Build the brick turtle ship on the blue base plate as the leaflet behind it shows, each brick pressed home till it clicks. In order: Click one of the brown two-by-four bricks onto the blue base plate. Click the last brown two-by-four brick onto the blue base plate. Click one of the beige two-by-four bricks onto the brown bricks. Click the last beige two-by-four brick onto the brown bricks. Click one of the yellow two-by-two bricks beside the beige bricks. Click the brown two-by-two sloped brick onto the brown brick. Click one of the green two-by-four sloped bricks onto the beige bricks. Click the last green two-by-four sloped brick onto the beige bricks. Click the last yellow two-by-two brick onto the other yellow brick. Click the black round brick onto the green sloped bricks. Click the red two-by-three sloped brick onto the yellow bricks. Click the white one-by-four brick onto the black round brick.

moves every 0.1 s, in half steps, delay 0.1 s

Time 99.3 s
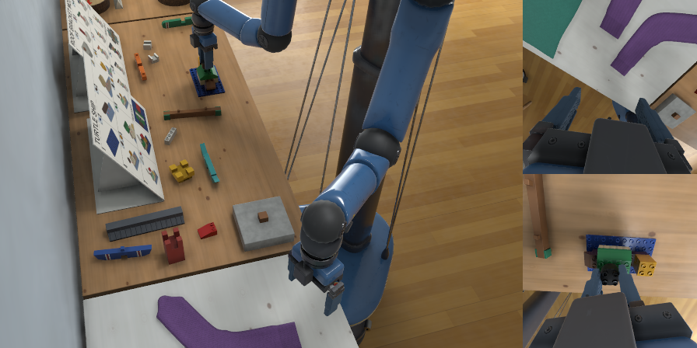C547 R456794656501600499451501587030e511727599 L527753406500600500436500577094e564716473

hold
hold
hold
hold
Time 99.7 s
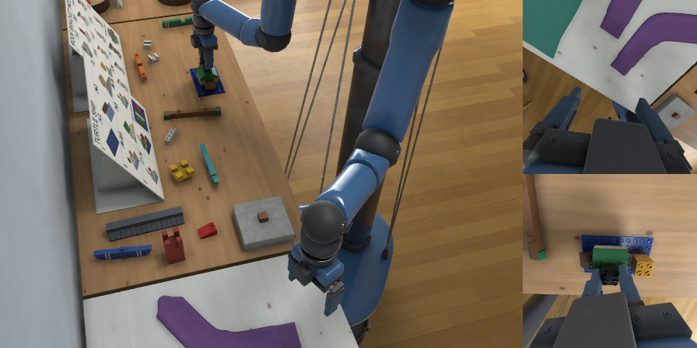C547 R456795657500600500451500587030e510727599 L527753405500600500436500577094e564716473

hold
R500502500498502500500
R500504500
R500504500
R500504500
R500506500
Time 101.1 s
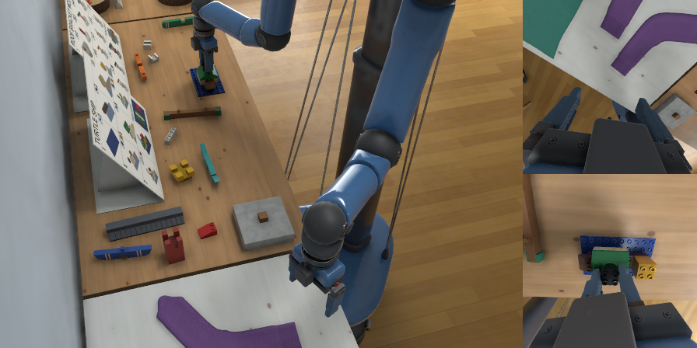C547 R456798657500600500452500588030e510726600 L528753405500600500436500577094e564716473

hold
R500508500
R500502500500500500511
R500500500
hold
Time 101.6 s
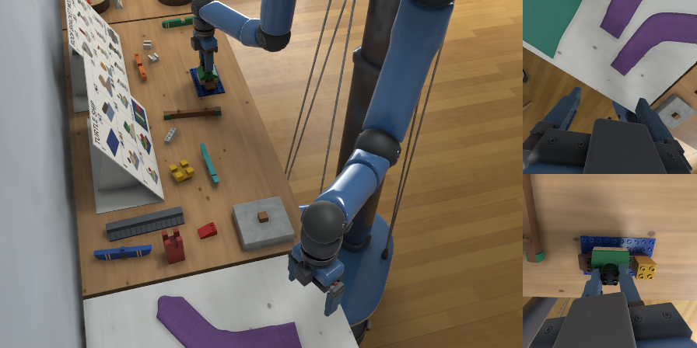C547 R455798657500600500452500588030e510727600 L527753406500600500436500577094e564716473

hold
hold
R500498500
hold
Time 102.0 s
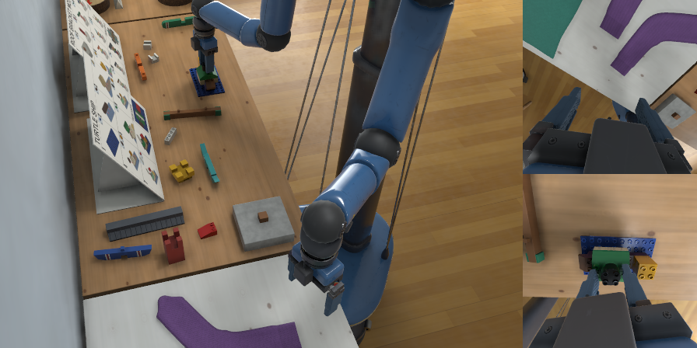C547 R456798657500600500452500588041e510727600 L527753405500600500436500577094e564716473

hold
R500484500
R501470496
R499464480
R493466459500502498500
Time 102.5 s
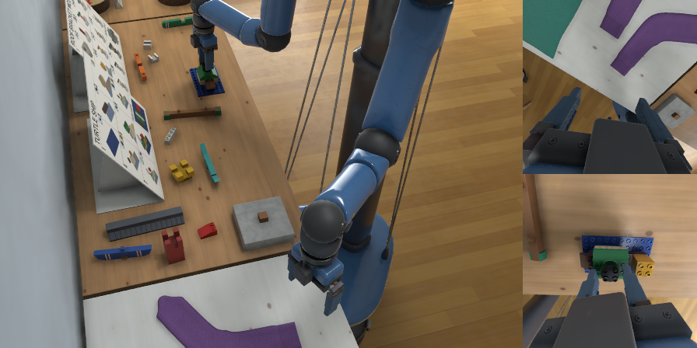C547 R455794657500600500452500588041e511727599 L527753406500600500436500577094e564716473

R489480432499504496500
R486494411499504496500
R483506401501504494500
R483510399501504494500
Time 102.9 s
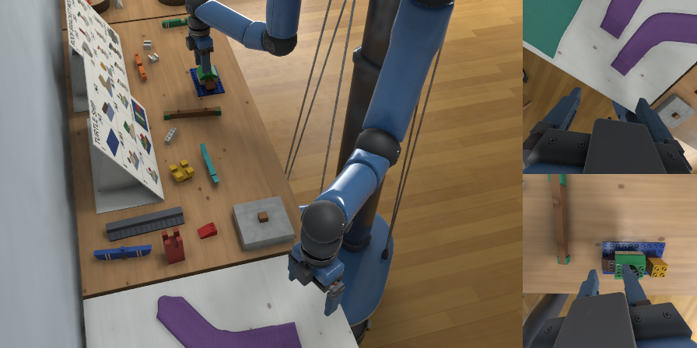C547 R453790642502600500454501589041e515727594 L527753405500600500436500577094e564716473

R485510399499504496500
R487508399498504498500
R490508398498504498500
R492508396498504498500
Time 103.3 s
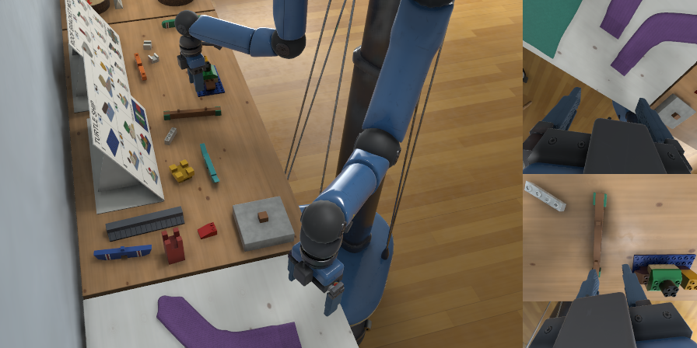C547 R450792620506600501457502590041e521727592 L527753405500600500436500577094e564716473

R496508397498504500500
R500506397498504500500
R504504396
R508504396498502502500
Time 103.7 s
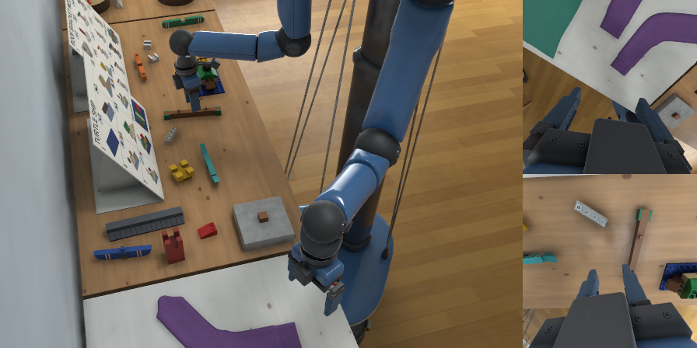C547 R449793597507600501460502591041e524726594 L527753405500600500436500577094e564716473

R510504396497502504500
R512502397497502504500
R514500397497502504500
R516502397497502504500
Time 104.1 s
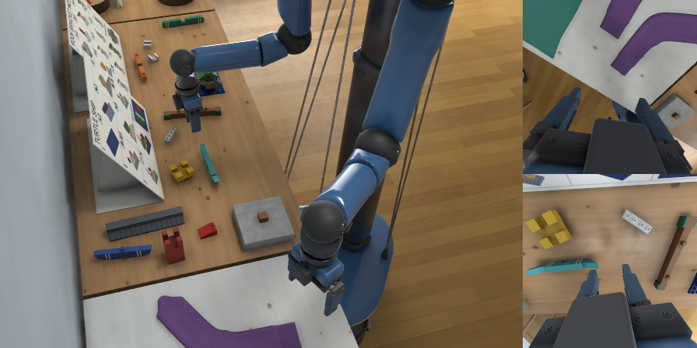C547 R451794574505600500461502592041e524726597 L527753405500600500436500577094e564716473

R518504397
R518502397497500504500
R516502397
R518504397500502502500
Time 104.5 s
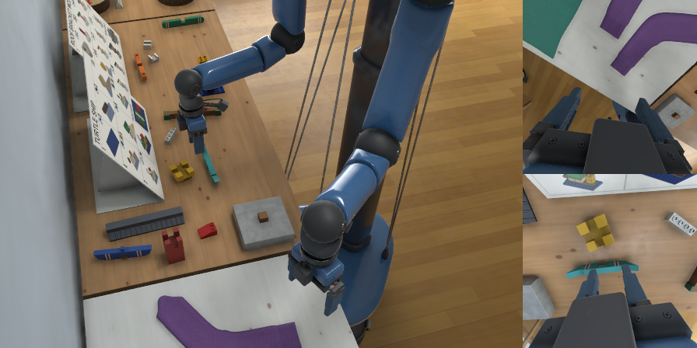C547 R455794551502600500461501592041e519727597 L527753405500600500436500577094e564716473

R518504397
R518504395
R518506395498502502500
R518506397
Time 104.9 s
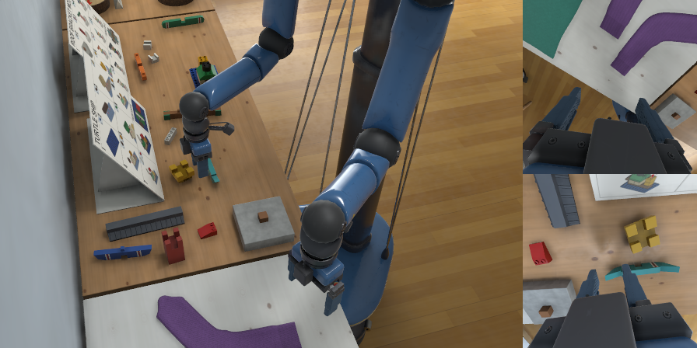C547 R460795529501600501462500593041e511727589 L527753405500600500436500577094e564716473

R520506400
R520506400
R518506408
R515508419
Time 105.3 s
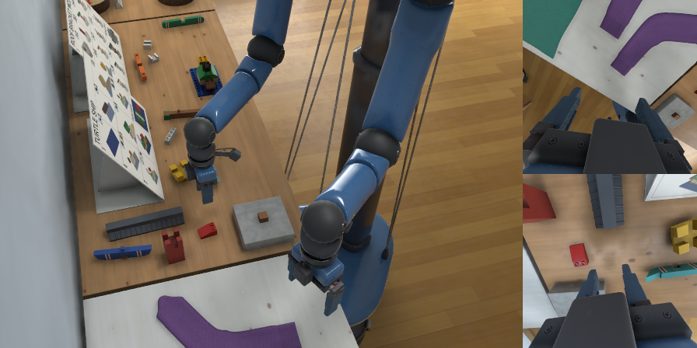C547 R464797506500600500463500593041e504724574 L527753405500600500436500577094e564716473

R512510443
R507512465498502502500
R502508484
R500502498500500500500
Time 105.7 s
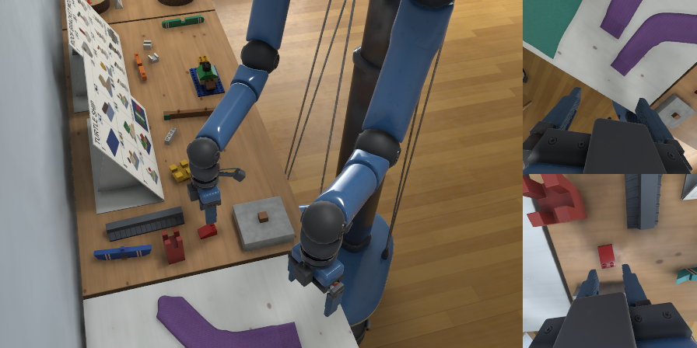C547 R467799492500600500464500593041e500720562 L527753405500600500436500577094e564716473

hold
R500498500
hold
hold
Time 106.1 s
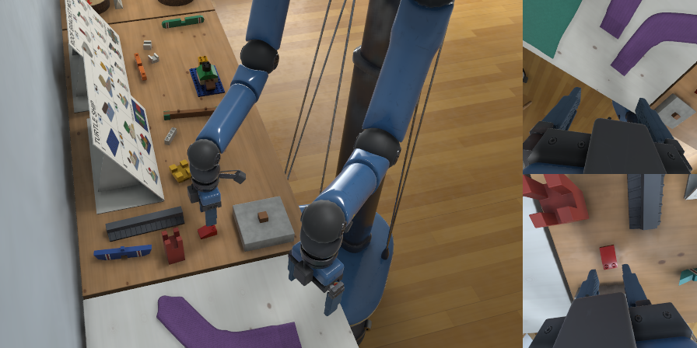C547 R467800492500600500464500593041e500720562 L527753405500600500436500577094e564716473

hold
R500500500
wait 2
R502514498
R502530498
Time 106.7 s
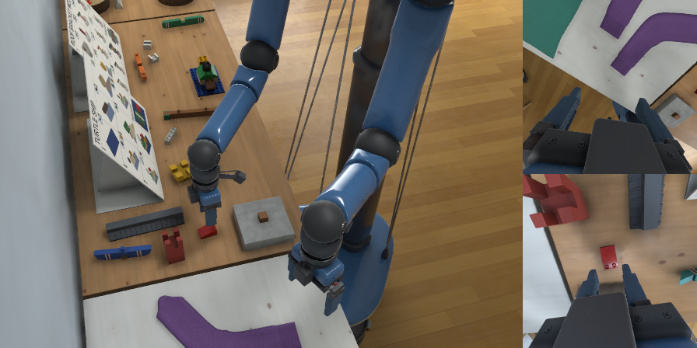C547 R467800492500600500464500593041e500719562 L527753405500600500436500577094e564716473

R502544500
R502552500
R500546500
R500534502
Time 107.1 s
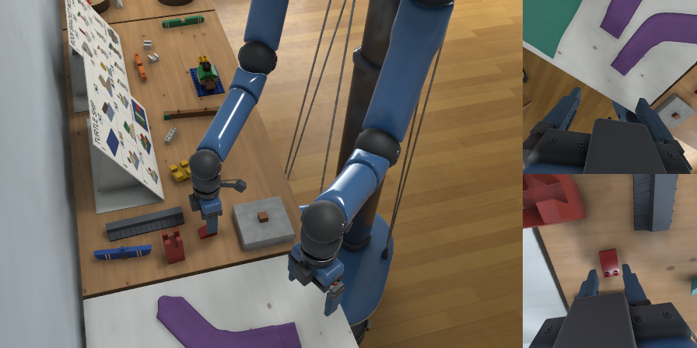C547 R467809492500600500464500593041e498718558 L527753405500600500436500577094e564716473

R500518500
hold
hold
R502498502500498500460
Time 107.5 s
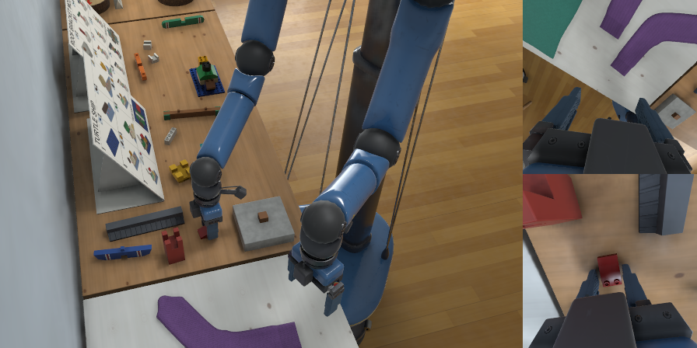C547 R467814492500600500464500593041e497716555 L527753405500600500436500577094e564716473

hold
R500500500
hold
hold
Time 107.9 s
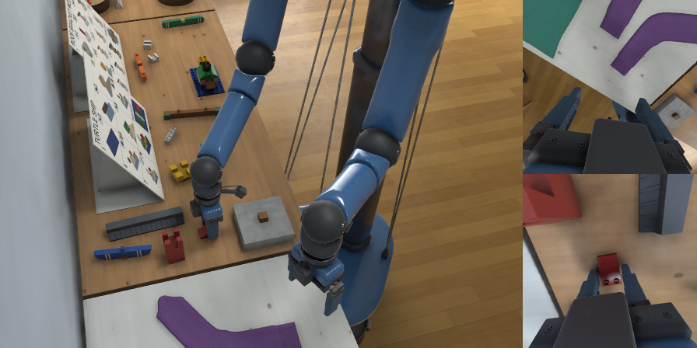C547 R468814492500600500463500593033e497716555 L527753405500600500436500577094e564716473

hold
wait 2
R500482500
R500464500
R499446508500502500500
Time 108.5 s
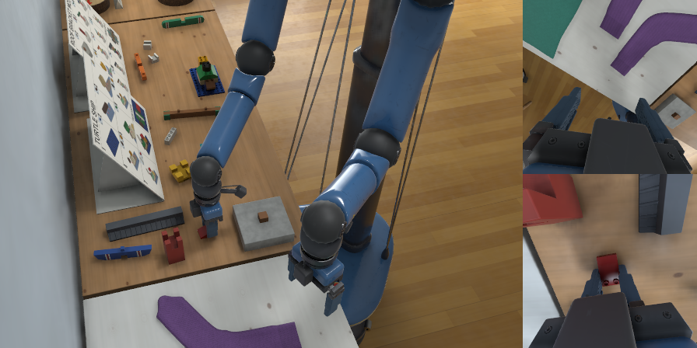C547 R467812492500600500463500593030e498717556 L527753405500600500436500577094e564716473

R497434522500506500500
R493444556502514498500
R486464587504522497500
R482486603504526497500
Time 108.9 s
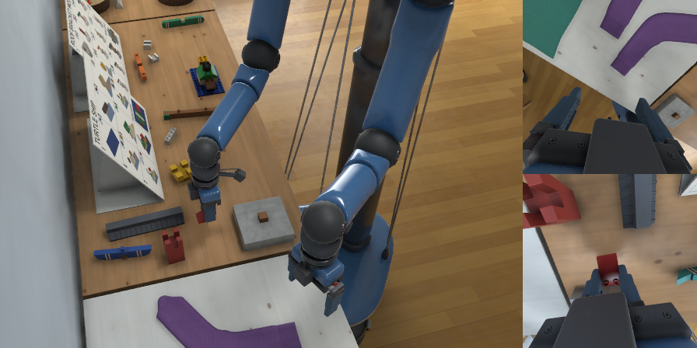C547 R466800498500600500468500595030e501722567 L527753405500600500436500577094e564716473

R482500607504528499500
R481504608504528499500
R481504608504528499500
R482502607504528499500
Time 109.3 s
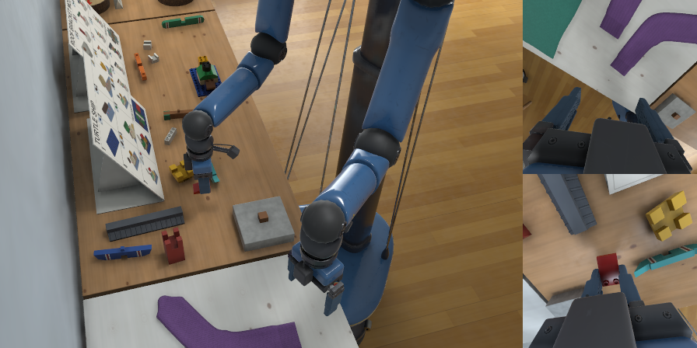C547 R462798521503600502488498599030e507726583 L527753405500600500436500577094e564716473

R484500607502528498500
R484498607502526498500
R484498607504526499500
R484496607504526499500
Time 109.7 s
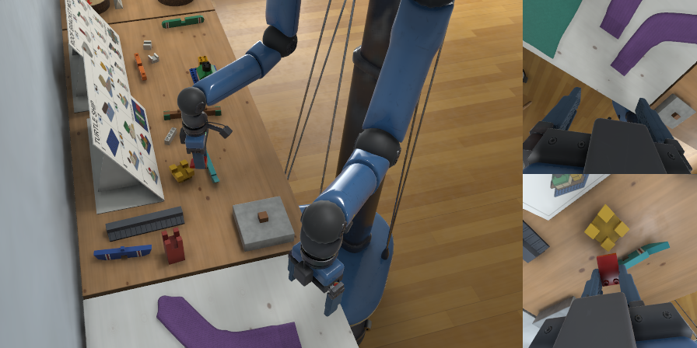C547 R458798545505600503509497600030e515727594 L527753405500600500436500577094e564716473

R484494607502526498500
R482494607502526498500
R482492607502524498500
R484492605503524496500
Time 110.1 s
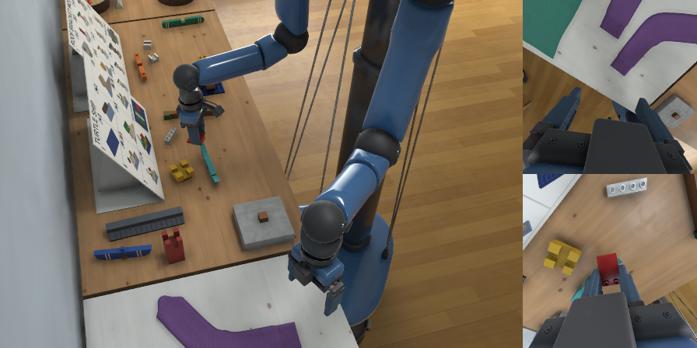C547 R455797568507600503529495596030e523726597 L527753405500600500436500577094e564716473

R486490607503526496500
R486490607502526498500
R488490607504526499500
R488490607504526501500
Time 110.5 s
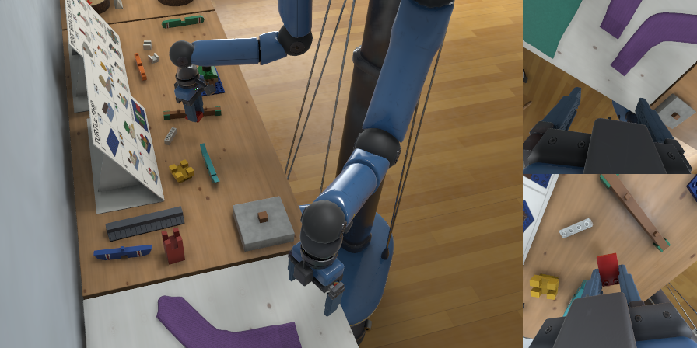C547 R452795592510599501547494588030e525726595 L527753405500600500436500577094e564716473

R490490608504526501500
R494490608504528501500
R496490608504530503500
R497490609504530503500
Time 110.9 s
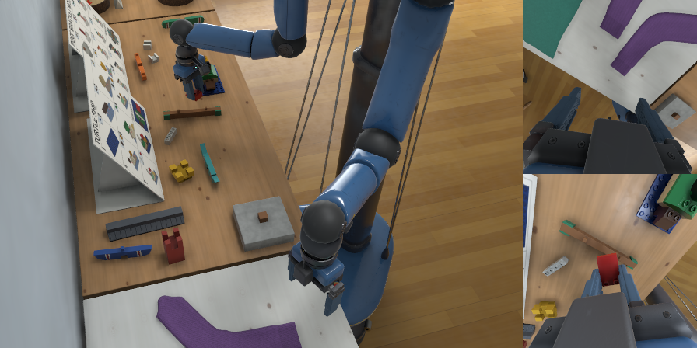C547 R450792615510600500565493576030e520727593 L527753405500600500436500577094e564716473

R499490609504530503500
R501490609503532504500
R503490609503532506500
R503488609503532506500
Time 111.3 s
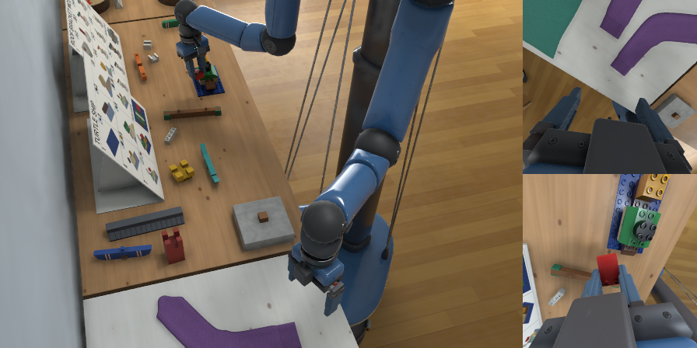C547 R450790639507600500581494558030e513727596 L527753405500600500436500577094e564716473

R503490609503532506500
R505494602503530506500
R504498589501528504500
R503508565502520502500
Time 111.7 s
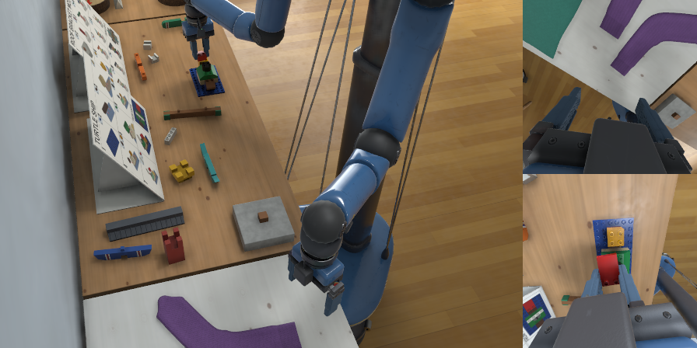C547 R451788662502600500593498537030e505726605 L527753405500600500436500577094e564716473

R501514538502510502500
R500510516502504502500
hold
hold
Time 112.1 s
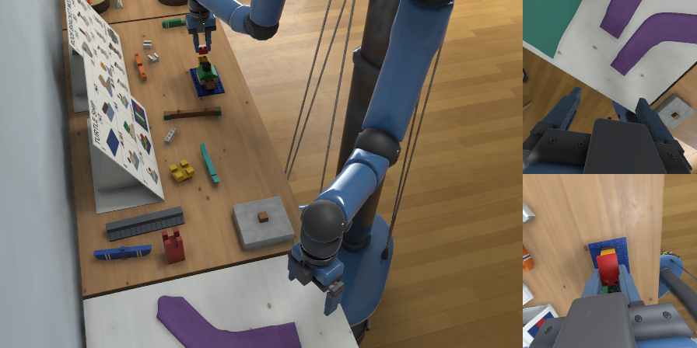C547 R451790672500600500596500527030e502724611 L527753406500600500436500577094e564716473

hold
R500508500
R498518500
R498522500
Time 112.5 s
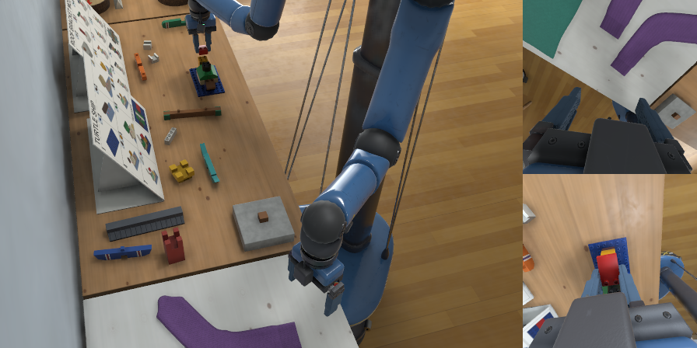C547 R451791672500600500596500527030e502724610 L527753405500600500436500577094e564716473

R500520500500502500500
R500516500
R500512500500500500500
R500508500
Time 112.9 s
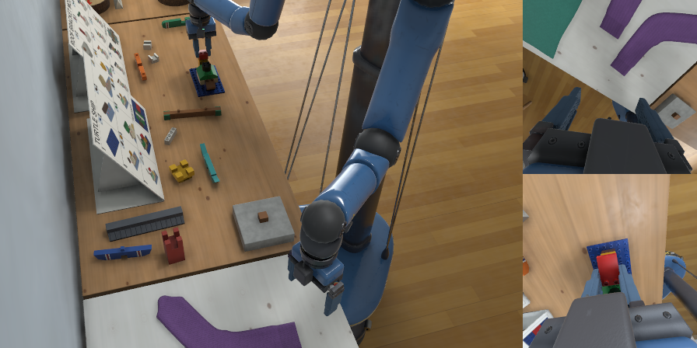C547 R451796672500600500596500526030e501724611 L527753405500600500436500577094e564716473

R500506502
R500508502
R500512500
R500518500
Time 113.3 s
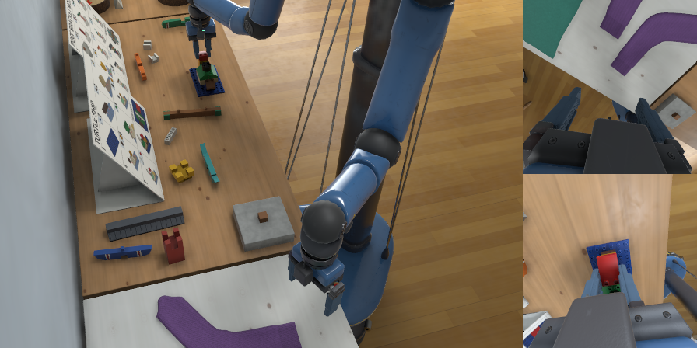C547 R451797672500600500596500527030e501724612 L527753405500600500436500577094e564716473

R500524500
hold
hold
hold
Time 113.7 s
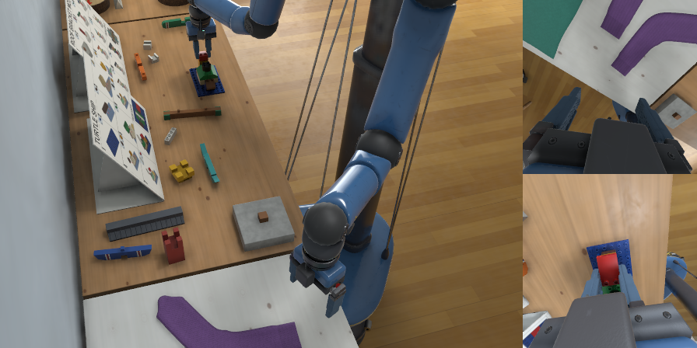C547 R451797672500600500596500527030e501724612 L528754405500600500436500577094e564716473

R500510500
R500496500
R500492500
R500490500
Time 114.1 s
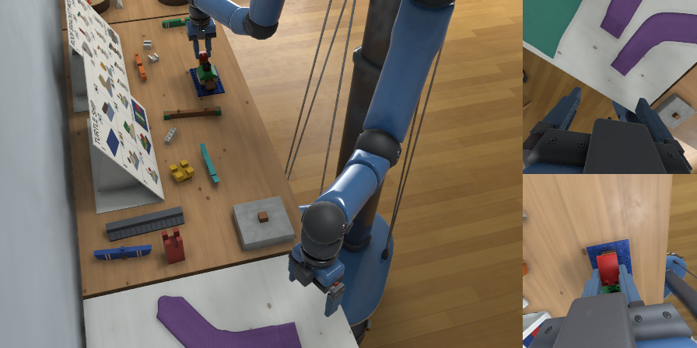C547 R451797672500600500596500527030e501724611 L527753405500600500436500577094e564716473

hold
hold
hold
hold
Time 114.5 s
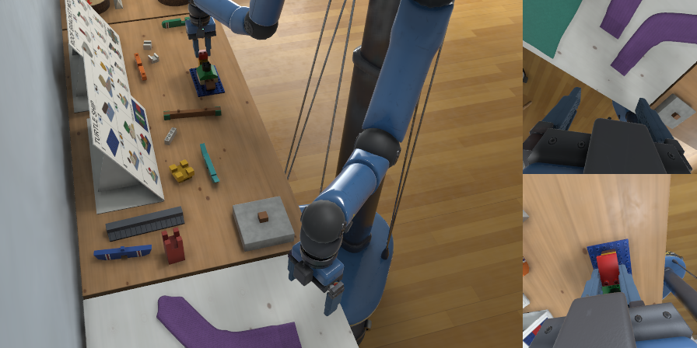C547 R451795672500600500596500527030e501724611 L527753405500600500436500577094e564716473

hold
hold
hold
R500500500
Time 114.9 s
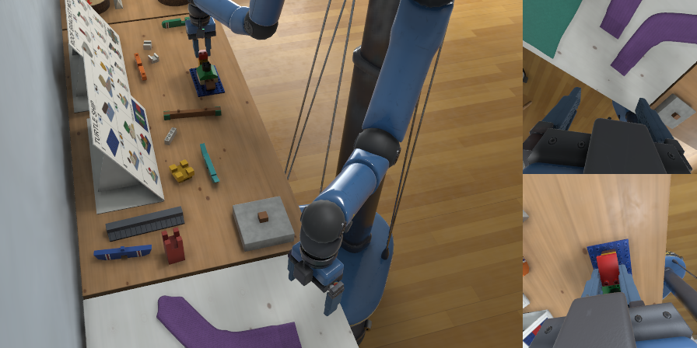C547 R451796672500600500596500527030e501724611 L527753406500600500436500577094e564716473

hold
hold
hold
hold
R502502502
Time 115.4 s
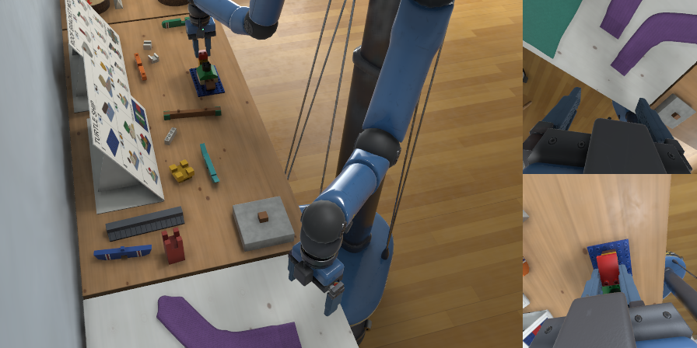C547 R451796672500600500596500527030e501724611 L527753405500600500436500577094e564716473

R502504502
R500504500
R500504498
R500506500
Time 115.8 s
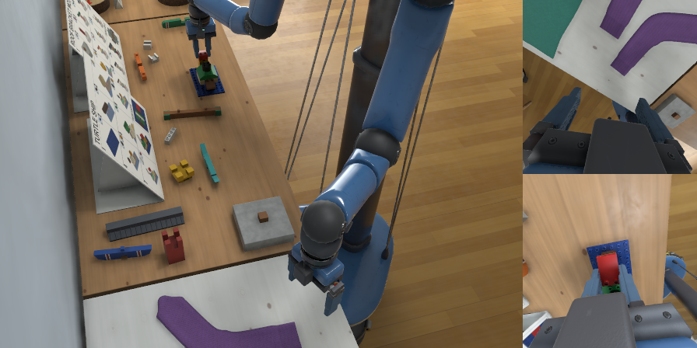C547 R451796672500600500596500527030e501724612 L527753405500600500436500577094e564716473

R500510500
R500512500
R500516500
R500520500
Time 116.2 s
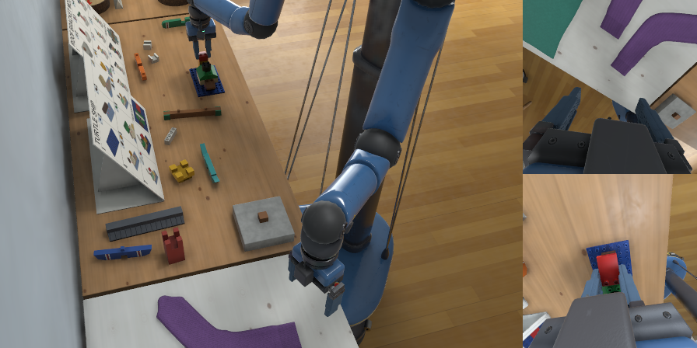C547 R451798672500600500596500527030e501724612 L527753405500600500436500577094e564716473

hold
hold
hold
R500508500
R500502500500500500511
